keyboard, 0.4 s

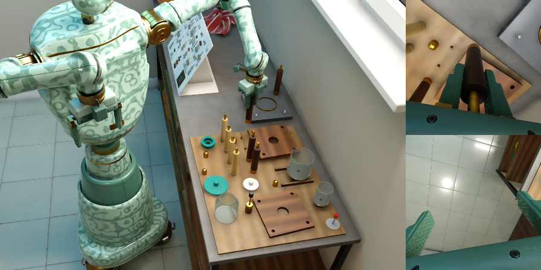R -253 825 837, 0 100 -1, 79 0 61, 110. L 229 1148 1354, 1 100 -1, 81 0 58, 25. Base. Camera 1314, 2 70 71, 100 -3 0

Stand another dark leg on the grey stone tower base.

L> d6 r2 w44 q16 x11
